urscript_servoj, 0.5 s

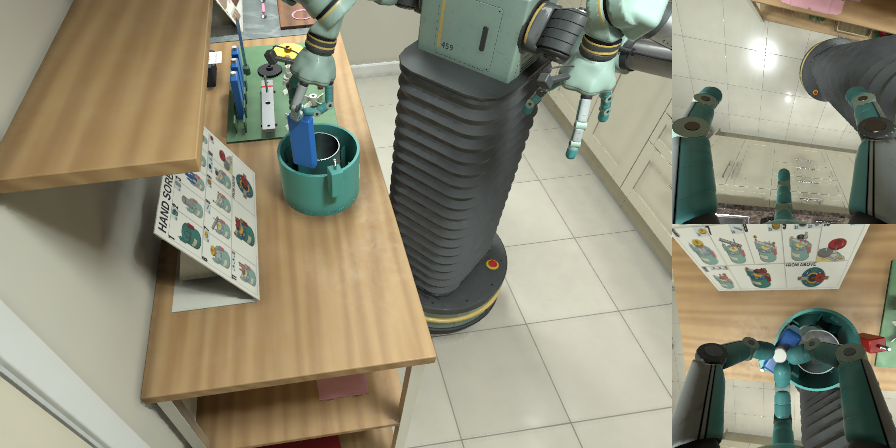R joints 106 25 -88 97 -135 121 10, 554 -118 1156, 31 -12 -94, -90 -35 -25, 11, tips 0 -19 136, 12 5 131, -7 2 127. L joints 128 74 -88 131 -112 143 -82, 282 342 1199, 0 0 -100, 0 -100 0, 142, tips 0 82 147, 71 -41 147, -71 -41 147. Torso joints 418. Base. Camera 1134 533 1780, -48 -46 -75, -67 74 -3
servoj([1.8534, 0.4419, -1.5353, 1.6998, -2.3642, 2.1129, 0.1659]) # right
rq_move(236) # right
set_thumb([0.000, -0.019, 0.136]) # right
set_index([0.012, 0.005, 0.131]) # right
set_middle([-0.007, 0.002, 0.127]) # right
servoj([2.2274, 1.2848, -1.5330, 2.2891, -1.9491, 2.4985, -1.4314]) # left
rq_move(0) # left
set_thumb([0.000, 0.082, 0.147]) # left
set_index([0.071, -0.041, 0.147]) # left
set_middle([-0.071, -0.041, 0.147]) # left
set_torso([0.418])
set_base([0.000, 0.000, 0.0000])

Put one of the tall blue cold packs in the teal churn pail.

servoj([1.7865, 0.4560, -1.5418, 1.7510, -2.4056, 2.0677, 0.2314]) # right
rq_move(255) # right
set_thumb([0.000, 0.004, 0.117]) # right
set_index([-0.011, -0.008, 0.105]) # right
set_middle([0.009, -0.007, 0.114]) # right
servoj([2.2277, 1.2857, -1.5329, 2.2896, -1.9491, 2.4985, -1.4315]) # left
